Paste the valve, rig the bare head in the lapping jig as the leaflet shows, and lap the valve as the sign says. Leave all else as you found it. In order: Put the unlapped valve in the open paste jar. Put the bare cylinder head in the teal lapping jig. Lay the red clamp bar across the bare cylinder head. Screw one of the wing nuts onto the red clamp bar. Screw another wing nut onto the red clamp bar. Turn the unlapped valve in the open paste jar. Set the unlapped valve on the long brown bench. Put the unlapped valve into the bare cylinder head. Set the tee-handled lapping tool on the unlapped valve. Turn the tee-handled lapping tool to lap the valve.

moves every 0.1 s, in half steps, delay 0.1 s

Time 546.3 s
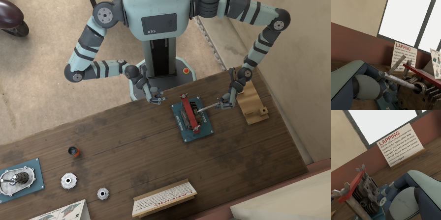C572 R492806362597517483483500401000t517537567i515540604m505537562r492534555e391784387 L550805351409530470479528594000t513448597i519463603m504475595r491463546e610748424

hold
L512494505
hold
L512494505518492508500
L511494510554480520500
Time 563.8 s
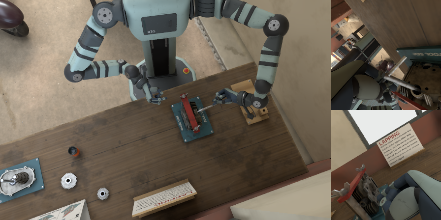C572 R492806362597517483483500401000t517537567i515540604m505537562r492534555e391784387 L546797352409529471518464408000t512449597i519464603m504475595r491463547e598728404

L506498517466510488500
L505502528410526469500
L507508529390532463500t507480484
L512514524388534462500e521446567
L515518519389534459500e526470572
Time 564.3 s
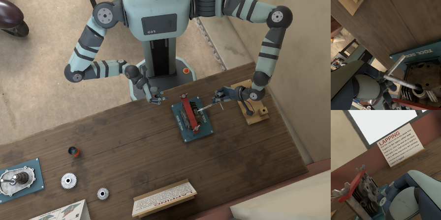C572 R492806362597516483483500401000t517537567i515540604m505537562r492534555e391784387 L546798355409528470499425434000t513448597i519464603m504475595r491463547e600723409

L518520514389534459500
L519522512390534461500
L520522507391534461500
L521522501392532463500
L522520497394530464500
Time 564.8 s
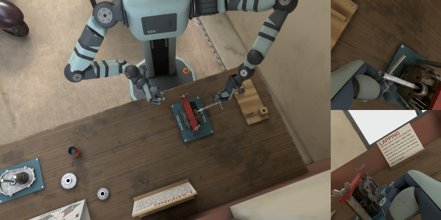C572 R492806362597516483483500401000t517537567i515540604m505537562r492534555e391784387 L547803356409529471461416539000t513448597i519464603m504475595r491463547e610728431

L521516493399528465500
L522514490403526466500
L522510488408524469500
L522506488410524471500
L521500486404526468500
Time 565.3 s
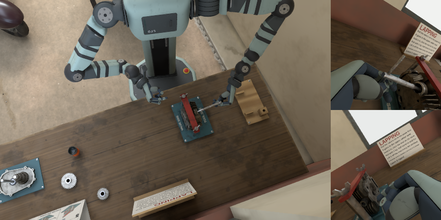C572 R492806362597517483483500401000t517537567i515540604m505537562r492534555e391784387 L549805353409530470463478591000t513448597i519464603m504475595r491463546e613741435

L519492487395530466500
L515490494420522475500
L513492501460510489500
hold
hold
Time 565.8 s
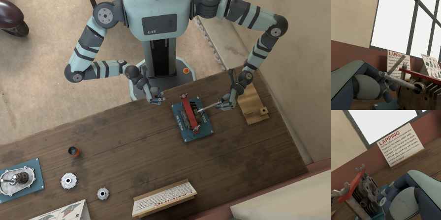C572 R492806362597517483483500401000t517537567i515540604m505537562r492534555e391784387 L550805350410530469483540590000t513448597i519464603m504475595r491463546e608752420

L511494510534486514500
L507494513571474528500
L504490517588470532500
Re498498499 L504492517590470531500e518460588
L503492514590470531500e509472572
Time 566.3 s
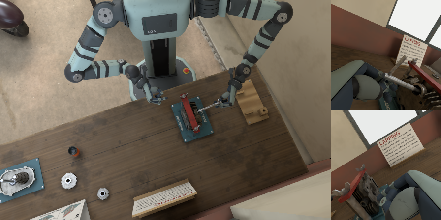C572 R492806362597517484483500401000t517537567i515540604m505537562r492534555e391784387 L549804353410530469465491593000t512449597i519464603m504475595r491463546e612744430

L505492511593468535500e501462529
L504490509599466535500e491432482
L505490505603466534500
L507488502605464534500
L508486500607462533500
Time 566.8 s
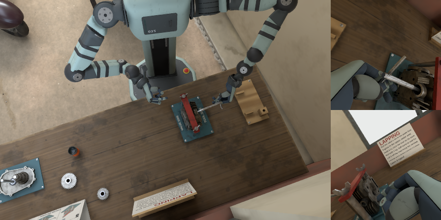C572 R492806362597517483483500401000t517537567i515540604m505537562r492534555e391784387 L547802355409529471461417539000t512448597i519464603m504475595r491463546e611730432

L508486500611462534500
L510488498612462536500
L513490495612462536500
L515492492614462536500
L515494492614462536500
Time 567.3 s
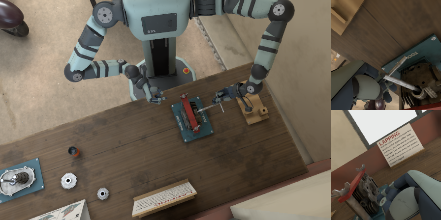C572 R492806362597517483483500401000t517537567i515540604m505537562r492534555e391784387 L546798354409529471497424435000t512449597i518464603m504475595r491463547e600722409

L515494492614460536500
L513494495607462533500
L512496505542484512500
L507498519457512486500
L505502528406528468500
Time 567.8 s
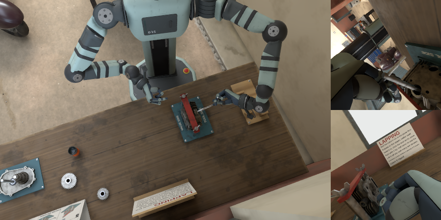C572 R492806362597517483483500401000t517537567i515540604m505537562r492534555e391784387 L546797352409529470519464408000t512448597i519464603m504475595r491463546e599731404

L507508527392534463500t507480485
L512514524390534461500e518448566
L515520519390534461500e528474573
L518522514390534461500e536500578
L519522510387534460500
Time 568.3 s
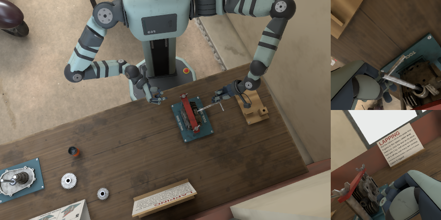C572 R492806362597516483483500401000t517537567i515540604m505537562r492534555e391784387 L546800356409528470477405480000t512448597i518464603m504475595r491463547e604720420

L520522505390534461500
L521522501392532463500
L522520497396530464500
L521516493399528465500
L520514491403526466500
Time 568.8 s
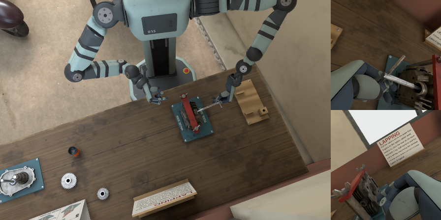C572 R492806362597517483483500401000t517537567i515540604m505537562r492534555e391784387 L548804355409529471459442570000t513448597i519464603m504475595r491463546e613737437

L522510488406524468500
L521506486406526470500
L519498487402528469500
L516492490402528469500
L512490499458510490500
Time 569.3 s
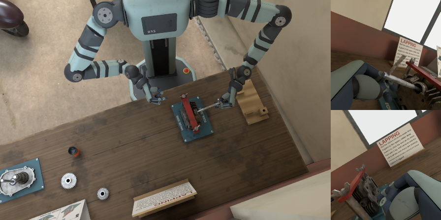C572 R492806362597517483483500401000t517537567i515540604m505537562r492534555e391784387 L550805351410530470477525594000t512448597i519464603m504475595r491463546e610749423

L509490510532486515500
L504488517577472528500
Re500498498 L502490518588468532500e518460590
L503492514590470531500e510468574
L505492511594470532500e502460534
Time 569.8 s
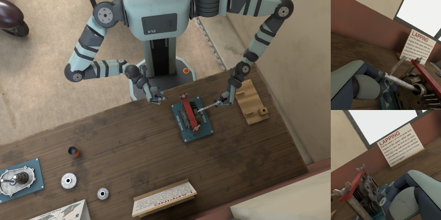C572 R492806363597517484483500401000t517537567i515540604m505537562r492534555e391784387 L549804353410530469462476589000t512449597i519464603m504475595r491463546e613743434

L504490507599468533500
L505490505603464534500
L507486504605462534500
L507486502607462533500
L508486500610462535500
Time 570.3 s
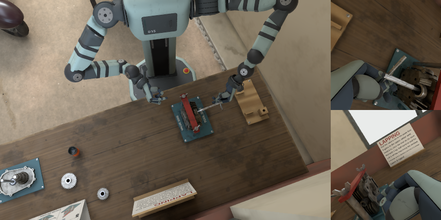C572 R492806362597517483483500401000t517537567i515540604m505537562r492534555e391784387 L547802355409529470464410522000t512449597i519464603m504475595r491463546e609726429

L512488497612462536500
L513490495614462536500
L513492493614462536500t507479484
L515494492614460536500
L515494492614460536500
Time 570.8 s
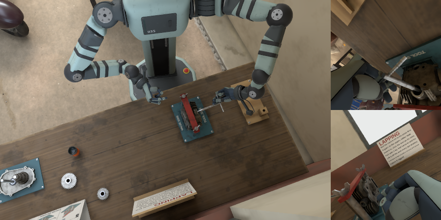C572 R492806362597517483483500401000t517537567i515540604m505537562r492534555e391784387 L546798353409529471500430429000t512449597i518464603m504475595r491463547e600721410

L515494492610462535500
L511496503549482515500
L506498517466510488500
L505502528410528469500
L507508529392532463500
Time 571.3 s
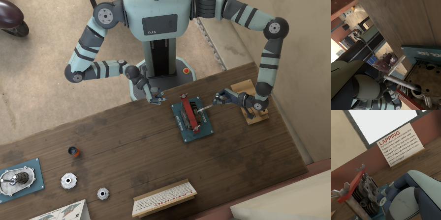C572 R492806362597517483483500401000t517537567i515540604m505537562r492534555e391784387 L546797353409529471515458411000t512448597i519464603m504475595r491463546e599731404

L512514524388534462500e521446567
L515518519388534462500e529472575
L518522514390534461500e533496574
L519522512389534459500e535522574
L520522505391534461500e539550575
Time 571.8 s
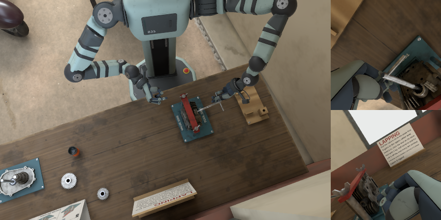C572 R492806362597517483483500401000t517537567i515540604m505537562r492534555e391784387 L546800356409528470474404489000t512448597i518464603m504475595r491463547e604720420

L521522501392532463500
L522520497394530464500
L521518493399528465500
L520514491403526466500
L522510488406526468500
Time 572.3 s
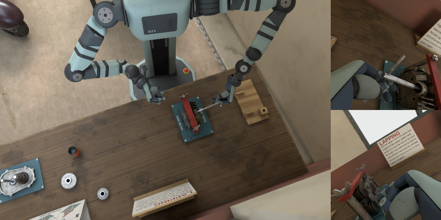C572 R492806363597517483483500401000t517537567i515540604m505537562r492534555e391784387 L548805355409529471459448575000t512448597i519464603m504475595r491463546e613737437

L521506486406526470500
L519500487402528469500
L517492487395530468500
L509492494422520476500
L501496498463508491500
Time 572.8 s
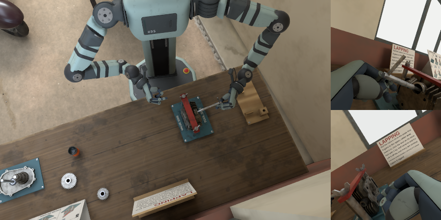C572 R492806362597517483483500401000t517537567i515540604m505537562r492534555e391784387 L550805350409530470480533592000t512448597i519464603m504475595r491463546e610749423

L494498499
L490500500
L487500499
hold
hold
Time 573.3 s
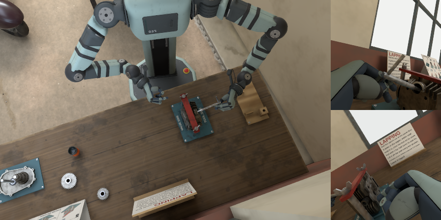C572 R493806363597517484483500401000t517537567i515540604m505537562r492534555e391784387 L549806350410529468482541590000t512448597i519464603m504475595r491463546e608753418

hold
L503496505
L510492508
L515492509
L512492507505498503500
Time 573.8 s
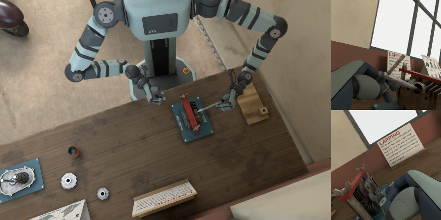C572 R493806362597517483483500401000t517537567i515540604m505537562r492534555e391784387 L550805350410530469482541590000t512448597i519464603m504475595r491463546e608753419

L511492510536488514500
L506490515572476525500
Re498498499 L504490517588470532500e524446591
Re500500500 L502492518591470533500e518462588
L503492514591470533500e508468564
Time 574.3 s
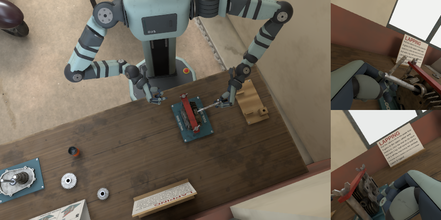C572 R492806362597517484483500401000t517537567i515540604m505537562r492534555e391784387 L549804353410530469465490593000t512449597i519464603m504475595r491463546e612744431

L502490510595468534500e499458521
L504490507599466533500e490430478
L505490505603466534500e478412446
L507486502607464533500e466412428
L508486500610462535500
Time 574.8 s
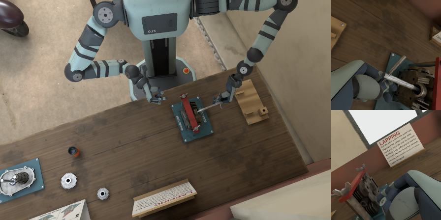C572 R492806362597517483483500401000t517537567i515540604m505537562r492534555e391784387 L547802355409529471463412529000t512448597i519464603m504475595r491463546e609725428

L510486500611462534500
L512488497611462534500
L513490495614462536500
L513492493614460536500
L515494492614460536500
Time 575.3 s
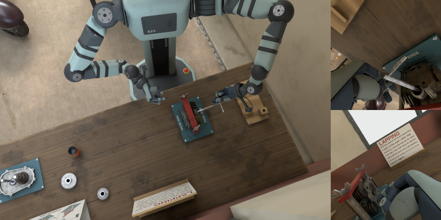C572 R492806362597517483483500401000t517537567i515540604m505537562r492534555e391784387 L546798354409529471498426433000t512449597i518464603m504475595r491463547e600722409

L515496492612462536500
L513496495603466532500
L510496506533486510500
L507498519453512483500
L505502528403528466500
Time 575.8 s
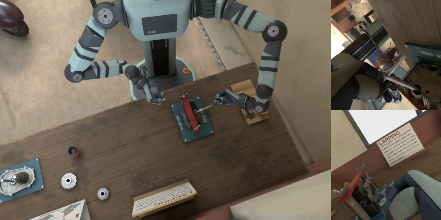C572 R492806362597517483483500401000t517537567i515540604m505537562r492534555e391784387 L546797352409529470521471407000t512448597i519464603m504475595r491463546e598734402

L509508529390534461500
L512516524388536462500
L515520519390534461500
L518522514390534461500e535504576
L519522510390534461500
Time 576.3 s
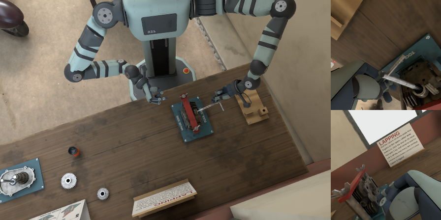C572 R492806362597516484483500401000t517537567i515540604m505537562r492534555e391784388 L546800356409528470480406473000t512448597i519464603m504475595r491463547e603719417

L520522505391532461500
L521522501392532463500
L521520495396530464500
L521516493399528465500
L522512490403526466500
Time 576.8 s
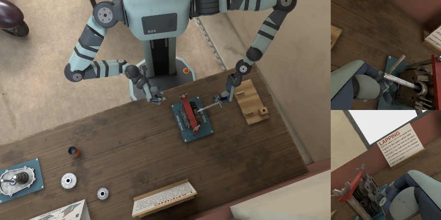C572 R492806363597517483483500401000t517537567i515540604m505537562r492534555e391784387 L548804355409529471459443572000t512448597i519464603m504475595r491463546e613737437

L522510488406526468500
L521506486406526470500
L519498487400528469500
L516490490404526470500
L513488501469506491500
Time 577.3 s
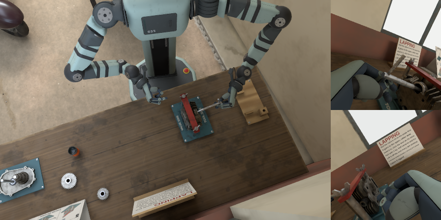C572 R492806362597517483483500401000t517537567i515540604m505537562r492534555e391784387 L549806351409530470475519595000t512448597i519464603m504475595r491463546e611746426

L507488511543482516500
Re500500500 L504488517582470531500e523454585
L504490517589468534500
L503492514591470533500
L504492509595468534500
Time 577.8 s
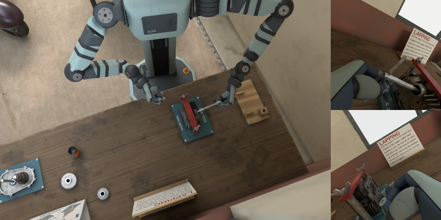C572 R492806363597517483483500401000t517537567i515540604m505537562r492534555e391784388 L549804354410530469461473588000t512448597i519464603m504475595r491463546e613742435

L504490507599466535500
L505488505603466534500
L507486502605464534500
L508486500609462533500
L510486500611462534500
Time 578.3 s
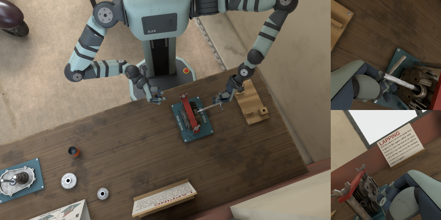C572 R492806362597517483483500401000t517537567i515540604m505537562r492534555e391784387 L547802355409529471465408519000t512448597i519464603m504475595r491463546e609725428

L512488497612462536500
L513490495612460536500
L515492492614460536500
L515494492614462536500
L515496492614462536500
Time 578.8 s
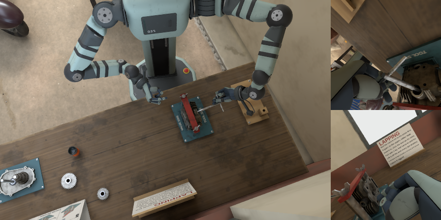C572 R492806362597517483483500401000t517537567i515540604m505537562r492534555e391784388 L546798353409529471507441420000t512449597i519464603m504475595r491463547e599725406

L515496492610464535500
L514498499574474523500
L514500505531488511500
hold
hold
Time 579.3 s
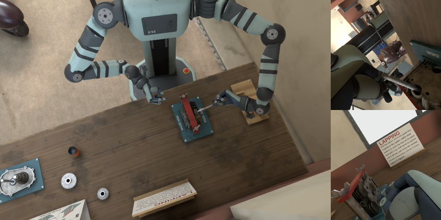C572 R492806362597517483483500401000t517537567i515540604m505537562r492534555e391784388 L547797351409528471528491404000t512448597i519464603m504475595r491463547e598738401

L508500515457512484500
L506500523414526470500
L507504527391532461500
L509510527390534461500e515428560
L512516522390534461500e523456568
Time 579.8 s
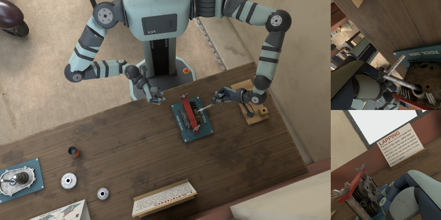C572 R492806362597516484483500401000t517537567i515540604m505537562r492534555e391784388 L546797354409529470505435424000t512448597i519464603m504475595r491463547e599725407

L515520519390534461500
L518522514389534459500t507479483
L519522510389534459500
L520522505391532461500
L520522499392532463500
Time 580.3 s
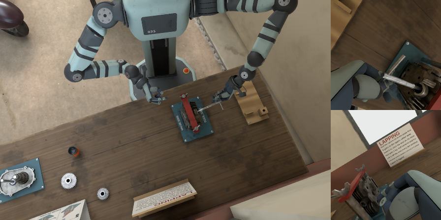C572 R492806362597516483483500401000t517537567i515540604m505537562r492534555e391784388 L546802356409529470465407516000t512448597i519464603m504475595r491463547e607722425

L521520495394530464500
L520516491397530466500
L522512488401528467500
L521508486406526468500
L521504486406524468500
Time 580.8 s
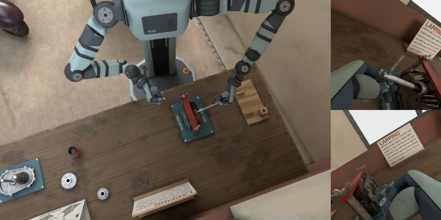C572 R492806363597517483483500401000t517537567i515540604m505537562r492534555e391784387 L549805354409530471462470587000t513448597i519464603m504475595r491463546e613740436

L519496487397528468500
L515490492413524474500
L511488503483502498500
L507488513555480521500
L504488517586470532500
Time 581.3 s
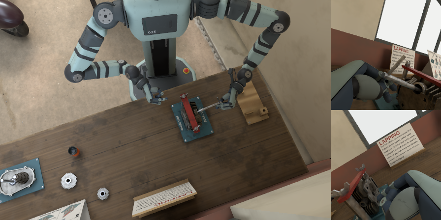C572 R492806362597517484483500401000t517537567i515540604m505537562r492534555e391784387 L549805351410530470475519595000t512448597i519464603m504475595r491463547e610749423

Re501498498 L504490517588468532500e514466583
L503492512591468533500e506474558
L504492509595468534500e497456513
L506490507599466535500e486428466
L505488505603464534500e472410437
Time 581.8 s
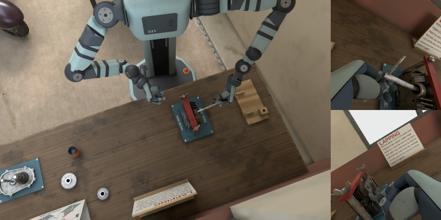C572 R493806363597517483483500401000t517537567i515540604m505537562r492534555e391784387 L548803355409529470458438567000t512448597i519464603m504475595r491463546e613738437

L507486502607464533500e466414430
L508486500610462535500
L510486498611462534500
L511488495612462536500
L513490493614462536500
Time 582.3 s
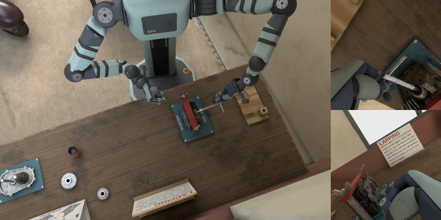C572 R492806363597517483483500401000t517537567i515540604m505537562r492534555e391784387 L546800355409529471478406474000t512448597i519464603m504475595r491463546e604720420

L515492492614460536500
L515496492614460536500
L515496492614460536500
L514496497594468528500
L508498508516492504500
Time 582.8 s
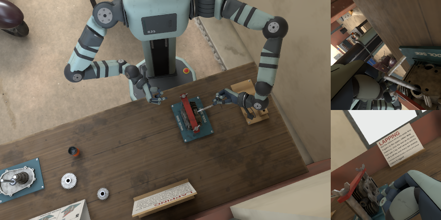C572 R492806362597517483483500401000t517537567i515540604m505537562r492534555e391784387 L547797352409529471521471407000t512448597i519464603m504475595r491463547e598731403

L505498521437518480500
L505504530399530465500
L509510527390534461500
L514516521390534461500
L516520517390534461500t507480484e528480573
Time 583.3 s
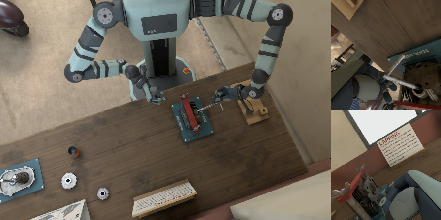C572 R492806362597516483483500401000t517537567i515540604m505537562r492534555e391784387 L545798355409529470495420440000t512448597i519464603m504475595r491463547e600722410

L518522514390534461500e538510579
L519524510389534459500
L519522503390532461500
L520520499392530463500
L521518495394530464500
